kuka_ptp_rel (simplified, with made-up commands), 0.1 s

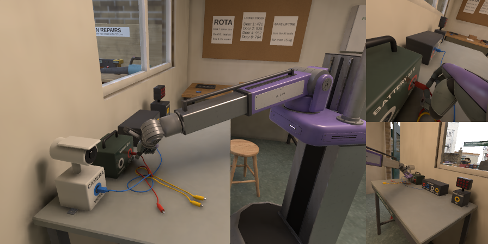R joints -16 79 248 -44 -84 138, 808 62 41, 41 -12 -90, -28 -96 0, 0, tips 17 37 105, 19 56 104, 7 33 78, -8 29 70, -18 30 62. Torso joints 674. Base. Camera 733 864 514, -13 -92 -37, -99 13 3

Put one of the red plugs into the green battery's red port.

PTP_REL {A1 0.02, A2 -0.01, A3 2.5, A4 -0.02, A5 -0.14, A6 0.57}
